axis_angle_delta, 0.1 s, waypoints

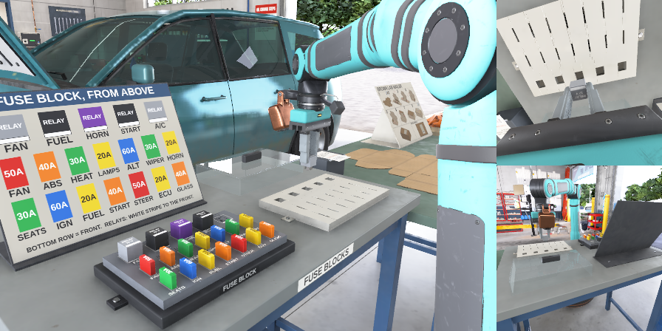R 491 -488 102, 0 0 -100, 18 98 0, 27. Camera 123 389 354, 51 -81 -28, -85 -53 1

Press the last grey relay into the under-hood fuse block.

position: 1.1 7.1 0.3; rotation: 0.14 -0.54 0.83 0.8; gripper: 0.0
